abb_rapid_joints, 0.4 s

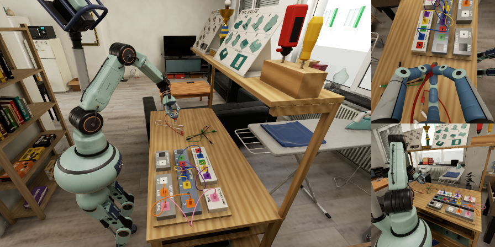R joints -42 33 98 -44 72 -89, 443 192 1043, 23 -63 -74, -85 25 -47, 5, tips 0 -13 145, 5 3 143, -10 7 145. Torso joints 316. Base. Camera 350 -820 1580, 14 85 -50, 99 -16 0
MoveAbsJ [-42.0,33.0,97.7,-44.0,71.8,-88.8], vmax, fine, tool0;
g_MoveTo 5.4;
Set_thumb [0.0,-13.2,145.1];
Set_index [5.4,3.1,142.6];
Set_middle [-10.4,7.0,145.1];
Set_torso [315.6];
Set_base [0.0,0.0,0.0];

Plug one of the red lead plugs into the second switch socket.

MoveAbsJ [-40.4,29.3,93.1,-35.2,74.9,-69.7], vmax, fine, tool0;
g_MoveTo 0.0;
Set_thumb [0.0,-3.2,140.1];
Set_index [3.4,2.2,141.6];
Set_middle [-0.4,-4.9,137.1];
Set_base [-0.2,0.0,0.0];
